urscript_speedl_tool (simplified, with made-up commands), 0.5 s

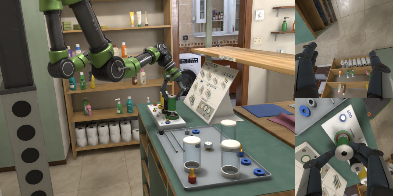R 106 345 1264, -5 100 1, -96 -5 27, 32, tips 0 -25 145, 12 23 146, -12 24 146. L -311 294 1623, 10 98 16, -98 7 21, 126, tips 0 75 145, 12 -74 147, -12 -74 147. Base. Camera 1345, -1 26 97, 100 5 0

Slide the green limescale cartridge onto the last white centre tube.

right: speedl(in_tool([0.001, -0.001, 0.021, 0.00, 0.00, 0.00]), a=5)
right: rq_move(220)
right: set_thumb([0.000, 0.000, 0.000])
right: set_index([0.000, 0.000, 0.000])
right: set_middle([0.000, 0.000, 0.000])
left: speedl(in_tool([0.000, 0.000, 0.000, 0.00, 0.00, 0.00]), a=5)
left: rq_move(0)
left: set_thumb([0.000, 0.000, 0.000])
left: set_index([0.000, 0.000, 0.000])
left: set_middle([0.000, 0.000, 0.000])
set_base([0.000, 0.000, 0.000])
